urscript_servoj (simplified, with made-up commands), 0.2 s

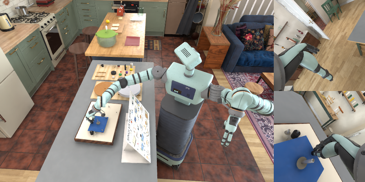R joints 62 61 -34 68 68 -96 85, 646 -473 82, -2 -3 -100, 73 -68 0, 0, tips 13 33 105, 21 43 106, 5 42 105. L joints 114 89 -62 99 129 -118 87, 496 332 391, 0 0 -100, -98 -20 0, 81, tips 13 10 103, 18 -89 104, 3 -90 105. Torso joints 211. Base. Camera 1102 222 1089, -62 -40 -68, -55 84 1
right: servoj([1.0761, 1.0564, -0.5872, 1.1861, 1.1940, -1.6761, 1.4799])
right: rq_move(255)
right: set_thumb([0.013, 0.033, 0.105])
right: set_index([0.021, 0.043, 0.106])
right: set_middle([0.005, 0.042, 0.105])
left: servoj([1.9879, 1.5539, -1.0833, 1.7261, 2.2488, -2.0547, 1.5175])
left: rq_move(0)
left: set_thumb([0.013, 0.010, 0.103])
left: set_index([0.018, -0.089, 0.104])
left: set_middle([0.003, -0.090, 0.105])
set_torso([0.211])
set_base([0.000, 0.000, 0.0000])

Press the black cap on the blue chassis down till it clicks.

right: servoj([1.0647, 1.0469, -0.5924, 1.1770, 1.1795, -1.6538, 1.4759])
right: set_thumb([0.013, 0.039, 0.103])
right: set_index([0.020, 0.038, 0.105])
right: set_middle([0.005, 0.039, 0.104])
left: servoj([1.9878, 1.5487, -1.0843, 1.7216, 2.2468, -2.0553, 1.5174])
set_base([0.000, 0.000, 0.0003])
